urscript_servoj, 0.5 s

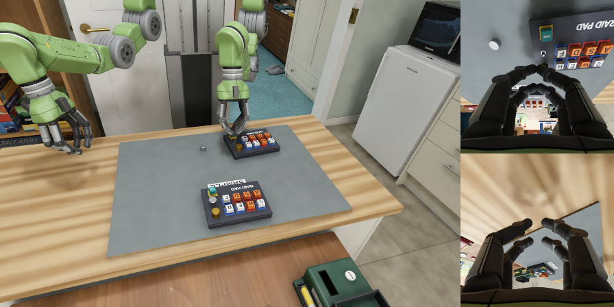R joints 30 0 63 51 133 152 -59, 506 -373 112, 11 22 -97, -89 46 1, 14, tips 18 -15 146, 18 15 147, -18 15 146, -18 -15 146. L joints -25 -5 27 109 109 151 47, 464 56 99, 30 0 -95, 0 100 0, 0, tips 18 5 146, 18 -8 147, -18 -6 147, -18 6 147. Torso joints 731. Base. Camera 1118 -107 546, -76 18 -63, 20 98 4
servoj([0.5270, -0.0063, 1.1038, 0.8937, 2.3133, 2.6458, -1.0363]) # right
rq_move(228) # right
set_thumb([0.018, -0.015, 0.146]) # right
set_index([0.018, 0.015, 0.147]) # right
set_middle([-0.018, 0.015, 0.146]) # right
set_ring([-0.018, -0.015, 0.146]) # right
servoj([-0.4309, -0.0924, 0.4748, 1.8973, 1.9033, 2.6421, 0.8260]) # left
rq_move(255) # left
set_thumb([0.018, 0.005, 0.146]) # left
set_index([0.018, -0.008, 0.147]) # left
set_middle([-0.018, -0.006, 0.147]) # left
set_ring([-0.018, 0.006, 0.147]) # left
set_torso([0.731])
set_base([0.000, 0.000, 0.0000])

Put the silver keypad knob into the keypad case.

set_ring([-0.018, -0.016, 0.146]) # right
servoj([-0.5884, 0.0062, 0.3816, 1.8473, 1.9072, 2.5831, 1.0134]) # left
rq_move(219) # left
set_thumb([0.018, 0.017, 0.146]) # left
set_index([0.018, -0.017, 0.146]) # left
set_middle([-0.018, -0.017, 0.147]) # left
set_ring([-0.018, 0.017, 0.147]) # left
set_base([0.000, 0.000, 0.0001])
